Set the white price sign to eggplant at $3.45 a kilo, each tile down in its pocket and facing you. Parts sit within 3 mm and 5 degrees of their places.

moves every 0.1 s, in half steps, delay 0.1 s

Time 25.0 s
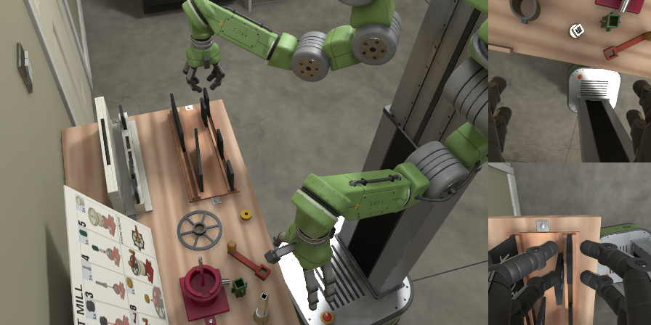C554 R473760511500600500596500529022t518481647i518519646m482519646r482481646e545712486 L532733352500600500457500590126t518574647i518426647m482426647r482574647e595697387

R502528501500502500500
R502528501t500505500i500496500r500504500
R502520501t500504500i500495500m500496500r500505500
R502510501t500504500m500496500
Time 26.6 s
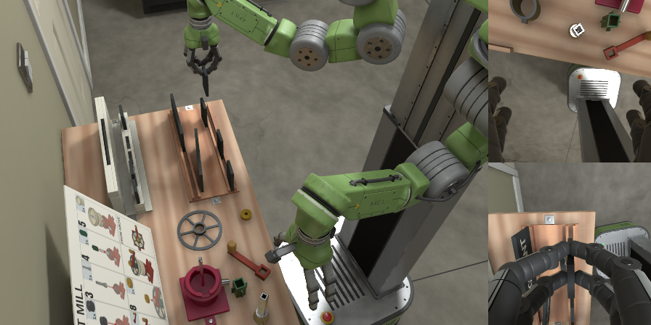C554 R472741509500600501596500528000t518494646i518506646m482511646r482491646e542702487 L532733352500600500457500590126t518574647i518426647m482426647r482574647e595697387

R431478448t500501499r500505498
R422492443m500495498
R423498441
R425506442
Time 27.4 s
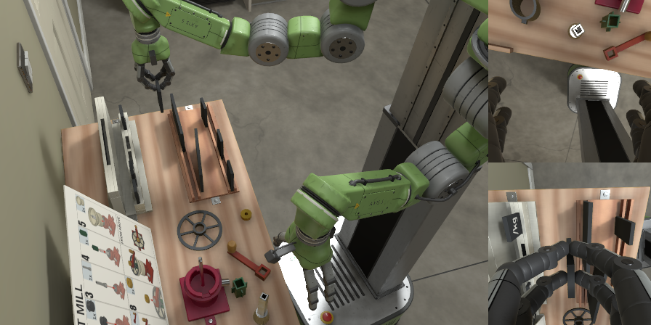C554 R441738487501600501596499528000t518493646i518507646m482511646r482491646e515697483 L532733352500600500457500590126t518574647i518426647m482426647r482574647e595697388

R443544455
R445548458e459492484 Le498502499
R451546461498502503500e460488485
R462536470
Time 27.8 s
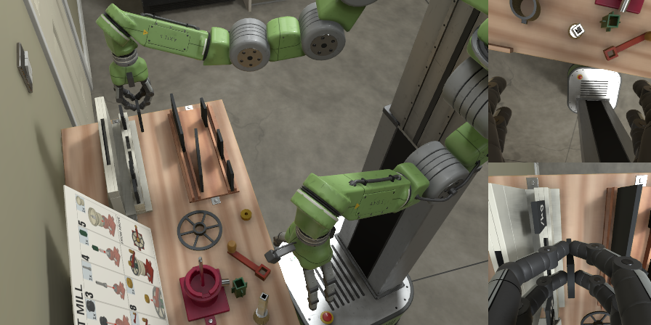C554 R428748477502600501596498528000t518493646i518507646m482511646r482491646e504697479 L532733352500600500457500590126t518574647i518426647m482426647r482574647e595698388

R475524479
R488512489
R499504497
hold
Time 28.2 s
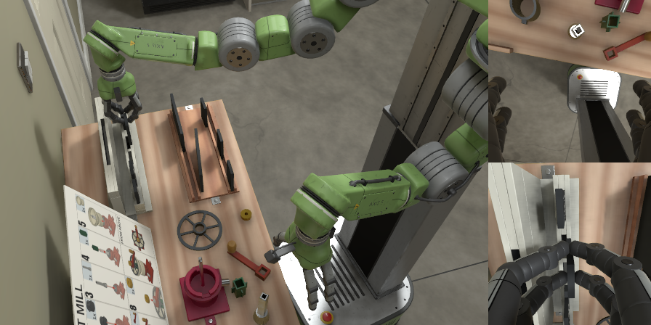C554 R421754472501600500596499527000t518493646i518507646m482511646r482491646e498695477 L532733352500600500457500590126t518574647i518426647m482426647r482574647e595698388

hold
hold
R494504499502498497500
R486506497501498494500
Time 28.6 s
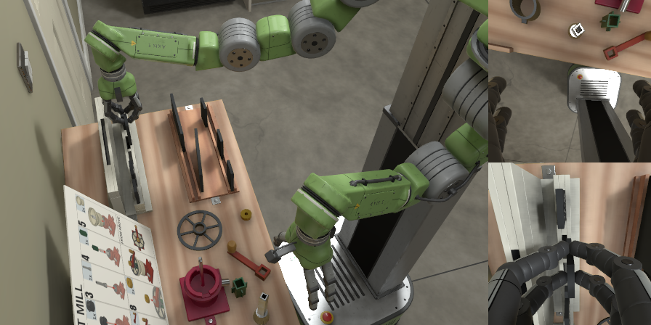C554 R421754472500600500596500527000t518493646i518507646m482511646r482491646e499696477 L532733352500600500457500590126t518574647i518426647m482426647r482574647e595698388

R489504496500500496500
R497506498
R502508501
R504512500
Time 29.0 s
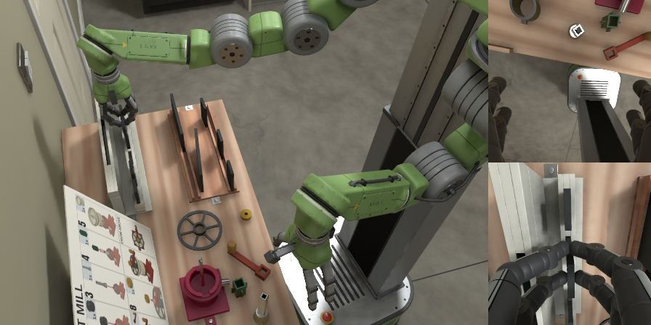C554 R419756471504600501596496528000t518493646i518507646m482511646r482491646e494692476 L532733352500600500457500590126t518574647i518426647m482426647r482574647e595698388

R504516500500500504500
R504518500499500511500
R506518501495500522500
R506518501492500530500
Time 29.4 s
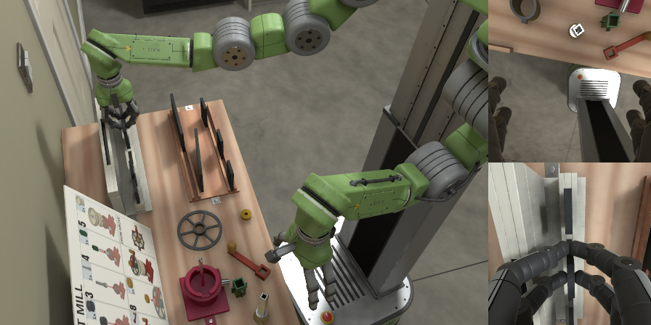C554 R419759471500600500596500528000t518493646i518507646m482511646r482491646e496696477 L532733352500600500457500590126t518574647i518426647m482426647r482574647e595698388

R509516500491500529500
R508512502492500523500
R504506500497500514500
hold
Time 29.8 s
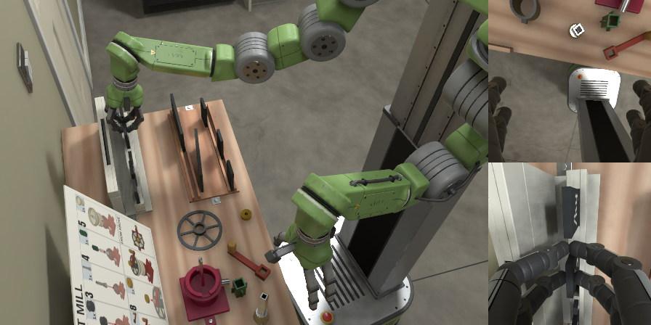C554 R420763471480598494594521527000t518493646i518507646m482511646r482490647e509708479 L532733352500600500457500590126t518574647i518426647m482426647r482574647e595698388

hold
hold
R503498502
hold
